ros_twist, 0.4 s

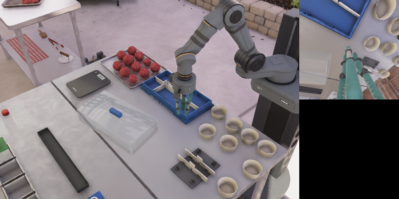R 495 -188 116, 0 -1 -100, -94 35 -1, 26. Base. Camera 1218 541 1092, -44 -60 -66, -78 62 -5

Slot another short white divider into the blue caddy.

twist: {linear: {x: 0.102, y: 0.216, z: 0.005}, angular: {x: 0.01, y: 0.02, z: -0.69}}
gripper: {position: 0.026}
cmd_vel: {linear: {x: 0.000, y: 0.000}, angular: {z: 0.000}}
